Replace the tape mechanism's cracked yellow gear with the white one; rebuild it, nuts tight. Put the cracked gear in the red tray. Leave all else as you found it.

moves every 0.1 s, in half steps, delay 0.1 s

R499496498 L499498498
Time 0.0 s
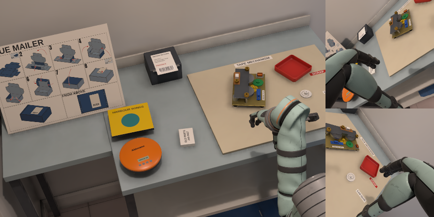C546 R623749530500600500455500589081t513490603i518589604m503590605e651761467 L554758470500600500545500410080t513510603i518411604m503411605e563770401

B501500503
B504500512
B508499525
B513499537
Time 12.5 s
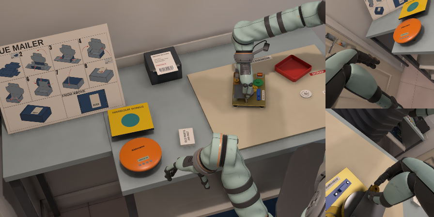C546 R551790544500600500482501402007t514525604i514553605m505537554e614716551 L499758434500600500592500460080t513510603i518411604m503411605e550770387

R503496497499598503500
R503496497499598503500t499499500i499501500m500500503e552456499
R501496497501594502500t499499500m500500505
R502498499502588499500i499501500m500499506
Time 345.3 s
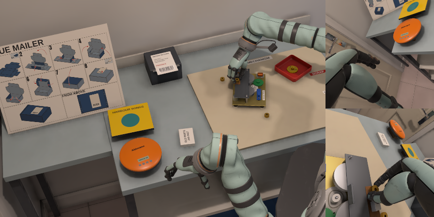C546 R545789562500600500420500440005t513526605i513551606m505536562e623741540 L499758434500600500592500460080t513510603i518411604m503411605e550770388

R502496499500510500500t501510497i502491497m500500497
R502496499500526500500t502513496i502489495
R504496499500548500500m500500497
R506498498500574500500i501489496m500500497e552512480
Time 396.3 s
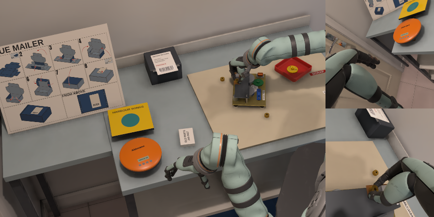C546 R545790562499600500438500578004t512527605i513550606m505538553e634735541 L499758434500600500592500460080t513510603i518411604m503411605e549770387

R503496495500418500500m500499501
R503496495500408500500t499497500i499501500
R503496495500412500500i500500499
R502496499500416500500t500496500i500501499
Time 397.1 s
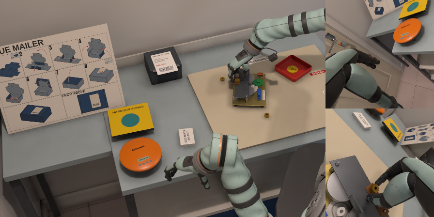C546 R545790562500600501405501470011t512523605i513555605m505537554e632720548 L499758434500600500592500460080t513510603i518411604m503411605e549770387

R498494494499444503500m500499502
Rt500501500m500498503
R501496496502498499500m500498504
Rm500501505
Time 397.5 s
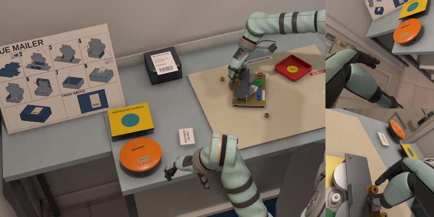C546 R545790562499600500420499440010t512523605i513556605m505535557e625725547 L499758434500600500592500460080t513510603i518411604m503411605e549770387

hold
Rt500504500i500497500m500502504
Rt500505500i500495500
Rt500505500i500495500
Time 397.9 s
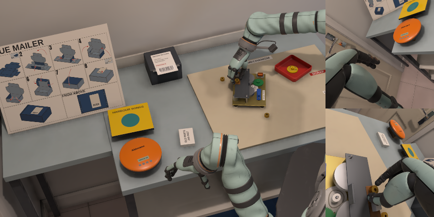C546 R545790562499600500420499440008t513525605i513555605m505537562e625725547 L499758434500600500592500460080t513510603i518411604m503411605e549770387

R501498497500502500500t500501500i500495500
R501498497500504500500i501494500
R501496497500506500500t501505499i501496499m500500499
R502496499500512500500t501510497i501493497m500500498
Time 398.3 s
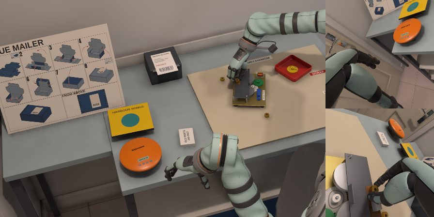C546 R545790562499600500419499441006t512526605i513551606m505537563e625725547 L499758434500600500592500460080t513510603i518411604m503411605e549770387

R502498499500528500500t502514496i502490496m500500497
R504496499500548500500t501512496
R504496499502572499500m500500497
R502498499502586499500i501489496
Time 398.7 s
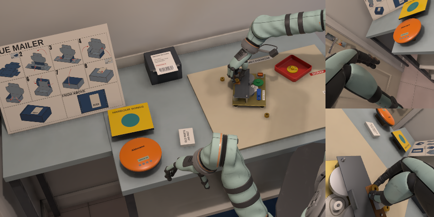C546 R545790562500600500406500466003t512529604i514551606m505537560e629723547 L499758434500600500592500460080t513510603i518411604m503411605e549770387

R501496497499572503500m500500497
R499496496499548503500
R499496498501524502500
R500496500500508500500t503510497m500500498
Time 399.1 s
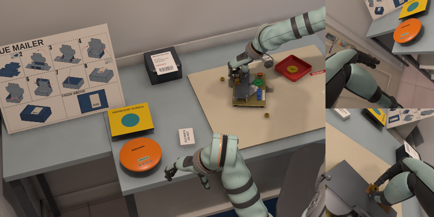C546 R545790562500600500401500512003t512528604i513551605m505537557e633715549 L499758434500600500592500460080t513510603i518411604m503411605e549770387

R501496497500502500500
R501496497
Rt501511497m500500498
Rt500508498i501492498
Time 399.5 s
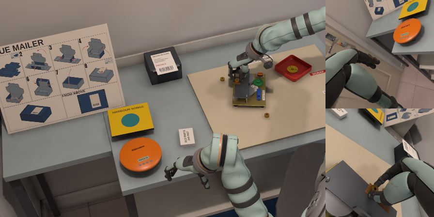C546 R545790562499600500401499514004t513528604i513551605m505537555e634715548 L499758434500600500592500460080t513510603i518411604m503411605e549770387

Rt500503499i500497499m500500499
Rt500499500i500501500m500500501
Rt500499500i500501500
Rt500498500i500502500
Rt500498500i500502500
Rt500498500i500502500
Rm500500502
Rt500499500i500501500m500499503
Rm500499504
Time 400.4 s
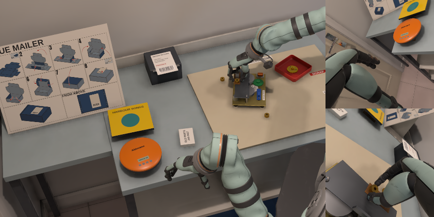C546 R545790562499600500401499514009t513524605i513554605m505537556e634715548 L499758434500600500592500460080t513510603i518411604m503411605e549770387

Rm500499503
Rm500499503
R501494497m500500502
Rm500500502
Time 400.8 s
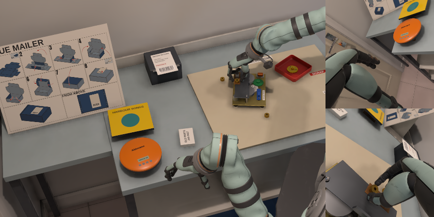C546 R545790562499600500401499514009t513524605i513555605m505536560e634715548 L499758434500600500592500460080t513510603i518411604m503411605e549770387

hold
Rm500501502
hold
Rt500503500i500497500
Rt500505500i500495500
Rt500505500i500495500
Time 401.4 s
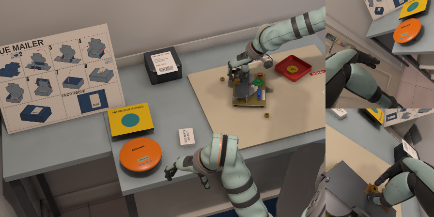C546 R545790562499600500401499514008t513525605i513554606m505537563e634715549 L499758434500600500592500460080t513510603i518411604m503411605e549770387

Rt500505500i501494500
Rt500503499i500496499
Rt500507497i501492497m500500498
Rt501511496i502489495m500500497
hold
Rt502511497i502489497m500500497
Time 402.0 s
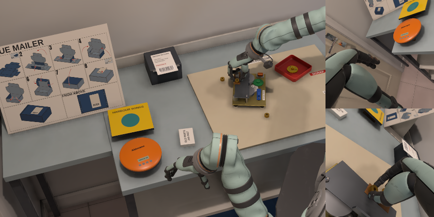C546 R545790562499600500401499514003t513528604i513550605m505537561e634715549 L499758434500600500592500460080t513510603i518411604m503411605e549770387

Ri501489497m500500497
R501496496
hold
Rm500500497
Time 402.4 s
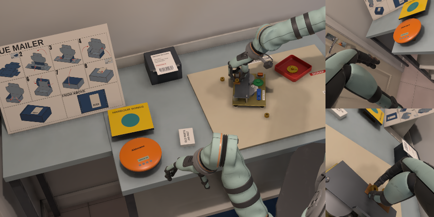C546 R545790562499600500401499514003t513528604i513550606m506537557e634715548 L499758434500600500592500460080t513510603i518411604m503411605e549770387

hold
hold
Rm500500498
R501496496
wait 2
Rt501510497i502490497m500500501
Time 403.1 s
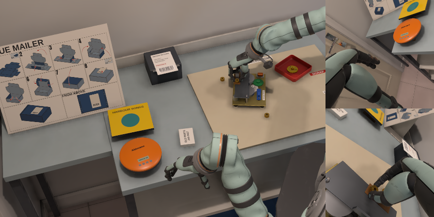C546 R545790562499600500401499514003t512528604i513550606m506537554e634715548 L499758434500600500592500460080t513510603i518411604m503411605e549770387

Rt500500499i500500499m500500502
Rt500495500i500505500
Rt498496500i503504500m500500502
Rt493499500i507501500m500500502
Rt490503500i510497500m500500502
Rt490505500i509495500m500500502
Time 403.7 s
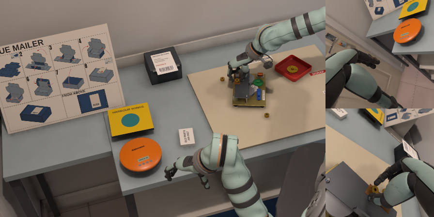C546 R545790562499600500401499514009t510524604i516554606m506537556e634715548 L499758434500600500592500460080t513510603i518411604m503411605e549770387

Rt496507500i504494500
Rt503509499i498491498m500500501
Rt509512499i494488497m500500501
Rt511508499
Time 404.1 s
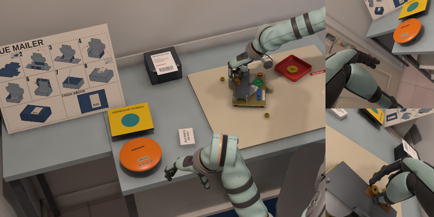C546 R545790562499600500401499514000t502530604i523547605m506537558e634715548 L499758434500600500592500460080t513510603i518411604m503411605e549770387

Ri496493498
hold
Rt509508498
Rt510509497i497492496m500500501
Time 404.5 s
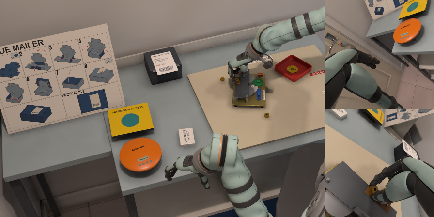C546 R545790562499600500401499514000t505531605i520547606m506537559e634715549 L499758434500600500592500460080t513510603i518411604m503411605e549770387

Ri496491496
Rt510511496
R501496497i497490496
Rt509512496
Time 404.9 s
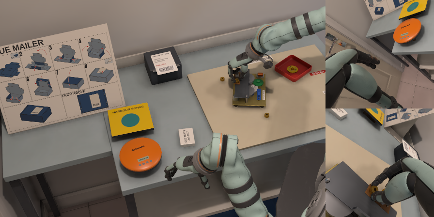C546 R545790562499600500401499514002t508529605i517548606m506537560e634715549 L499758434500600500592500460080t513510603i518411604m503411605e549770387

Rt505500500i497501500
Rt504497500i498503500
Rt503496500i498505500
Rt501497499i500504499
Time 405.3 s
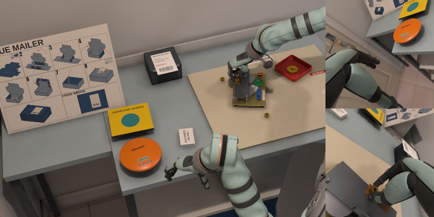C546 R545790562499600500401499514005t511526605i513551606m506537560e634715549 L499758434500600500592500460080t513510603i518411604m503411605e549770387

Rt495498500i505502500
Rt490502500i509499500
Rt488505500i510495500
Rt493507500i507494500
